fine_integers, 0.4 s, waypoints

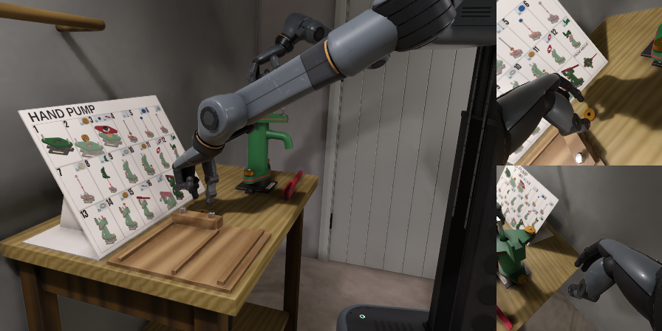R 508 -192 265, -2 16 -99, 99 13 0, 38, tips 17 19 123, 26 74 125, 6 74 125, -13 40 66. L 606 253 42, -7 -6 -100, -86 52 3, 22, tips 17 -20 123, 26 -73 125, 6 -44 74, -13 -40 66. Base. Camera 397 1016 326, 13 -96 -26, -99 -14 1
50767,-19198,26512,-19888,-22601,-1625,3848,1702,1926,12303,2599,7406,12498,560,7442,12479,-1313,4041,6641,60629,25344,4212,15012,-26576,203,2207,1689,-1959,12328,2586,-7257,12469,560,-4375,7436,-1308,-3993,6631,0,0,0

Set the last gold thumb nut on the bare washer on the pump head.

50763,-19226,26501,-19885,-22598,-1627,3846,1703,1936,12304,2614,7408,12497,560,7446,12476,-1315,4042,6650,60514,25546,861,15099,-26611,191,2199,1681,-1970,12328,2620,-7279,12495,560,-4376,7446,-1324,-4000,6602,-3,0,4
